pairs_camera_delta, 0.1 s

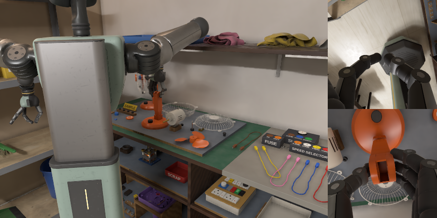R -36 -87 1511, -2 94 35, -73 -25 63, 27, tips 0 -22 144, 23 21 146, 0 22 146, -23 21 146. L -716 64 1386, 2 95 31, 94 -12 31, 3, tips 0 11 145, 23 -103 129, 0 -9 146, -23 -103 129. Base. Camera 1369, -2 -95 -31

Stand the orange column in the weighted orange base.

R: position x=+0 y=+3 z=+2 rotation rx=-0.1 ry=+0.0 rz=+0.0 grip=-15 thumb thumb_x=+0 thumb_y=+37 thumb_z=-20 index index_x=+0 index_y=-23 index_z=-9 middle middle_x=+0 middle_y=-26 middle_z=-10 ring ring_x=+0 ring_y=-23 ring_z=-9 | L: position x=+0 y=+0 z=+0 grip=-1 thumb thumb_x=+0 thumb_y=+0 thumb_z=-1 index index_x=+0 index_y=+0 index_z=+0 middle middle_x=+0 middle_y=+0 middle_z=+0 ring ring_x=+0 ring_y=+0 ring_z=+0 | base forward=+0 left=+0 turn_left=+0.0
